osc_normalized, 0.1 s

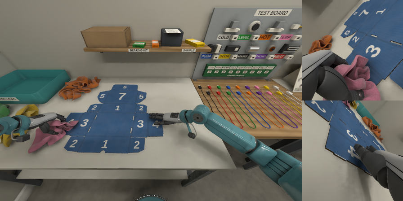R 506 -87 769, 12 12 -99, 41 90 16, 33, tips 55 104 74, 28 147 90, 4 157 98. L 449 462 830, 2 0 -100, -99 17 -2, 26, tips 15 -29 123, 21 -69 125, 4 -70 124. Base. Head 0 44. Camera 182 0 1287, 72 0 -69, 0 -100 0

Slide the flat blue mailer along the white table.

[0.000, 0.000, 0.000, 0.000, 0.000, 0.000, 0.66, 0.000, 0.000, 0.000, -0.004, -0.001, 0.008, 0.000, 0.000, 0.000, 0.000, 0.000, 0.000, 0.000, 0.000, 0.000, 0.79, 0.006, -0.008, -0.005, -0.002, 0.009, 0.001, 0.001, 0.010, -0.003, 0.000, 0.000, 0.000, 0.000, 0.000]
